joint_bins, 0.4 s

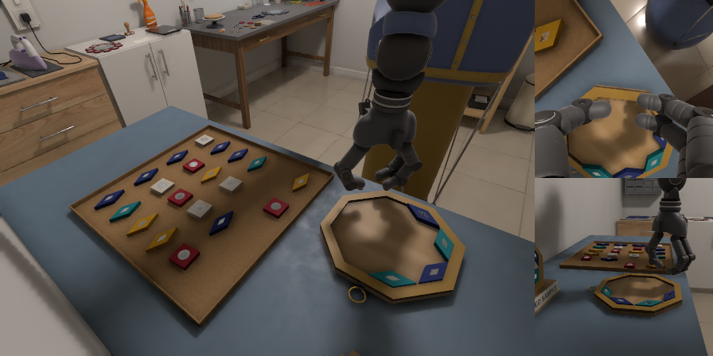R joints 109 25 -118 122 -64 4 55, 612 -57 53, 0 0 -100, -62 79 0, 32, tips 0 -28 159, 15 26 160, -15 27 161. Torso joints 639. Camera 1103 -26 461, -67 -38 -64, -46 89 -5

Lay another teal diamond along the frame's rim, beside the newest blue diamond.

133 161 118 140 125 123 160 53 128 128 128 128 128 128 128 128 128 127
